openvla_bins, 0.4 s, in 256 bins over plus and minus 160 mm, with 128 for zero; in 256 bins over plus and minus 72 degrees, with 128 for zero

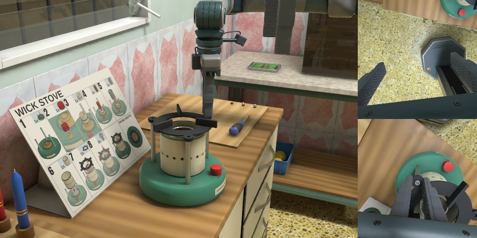R 79 -22 1117, 0 92 38, 4 38 -92, 20. L 170 -143 709, 0 92 38, 6 -38 92, 128. Base. Camera 1455, 0 -92 -38

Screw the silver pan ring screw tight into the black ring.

129 128 128 127 117 123 25 128 128 128 128 128 128 255 128 128 128
